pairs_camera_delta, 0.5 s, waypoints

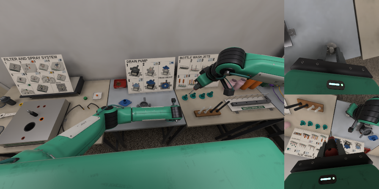R 304 -48 545, 5 29 96, -89 45 -9, 33. L 215 165 789, 12 29 95, 96 23 -19, 30. Base. Head -5 53. Camera 1622, 0 -60 -80

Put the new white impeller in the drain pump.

R: position x=+0 y=+0 z=-1 grip=-33 | L: position x=+0 y=+0 z=-1 rotation rx=+0.1 ry=-0.2 rz=+0.2 grip=-30 | base forward=+0 left=+0 turn_left=+0.0 | head pan=-0.2 tilt=-0.1
